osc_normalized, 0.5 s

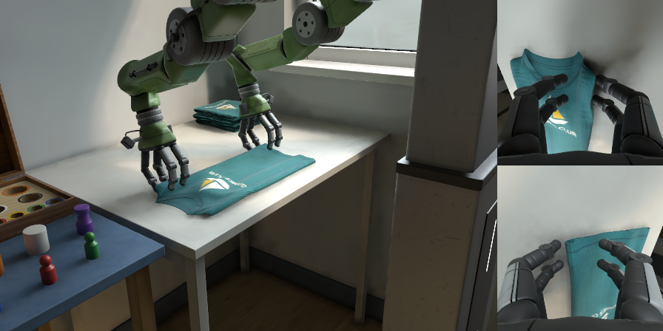R 504 -276 28, -31 0 -95, -95 0 31, 56, tips 19 -36 147, 18 36 146, -18 36 146, -18 -36 146. L 506 86 29, -31 1 -95, 95 0 -31, 40, tips 19 29 146, 18 -27 145, -18 -27 145, -18 27 145. Base. Camera -290 725 455, 61 -71 -36, -77 -64 -3

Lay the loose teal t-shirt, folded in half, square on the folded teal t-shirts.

[0.041, 0.002, 0.121, 0.000, 0.000, 0.000, 0.12, 0.000, 0.000, 0.000, 0.000, 0.000, 0.000, 0.000, 0.000, 0.000, 0.000, 0.000, 0.000, 0.037, 0.001, 0.099, 0.000, 0.000, 0.000, 0.45, 0.000, -0.009, 0.001, 0.000, 0.006, 0.000, 0.000, 0.002, 0.007, 0.000, -0.001, 0.007, 0.000, 0.000, 0.000]
